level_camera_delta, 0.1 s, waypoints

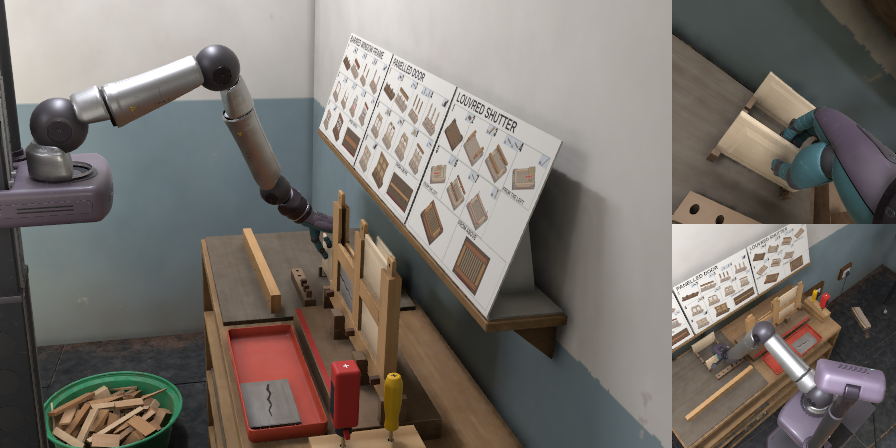R 3 785 1885, 15 99 5, 96 -15 23, 10, tips 16 37 124, 22 61 124, 4 62 123, -10 40 66, -22 39 60. Camera 1653, 1 35 94, 100 -3 0

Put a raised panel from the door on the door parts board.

R499514499500500500490t500514496i499493498m500495498r500500500l500500500
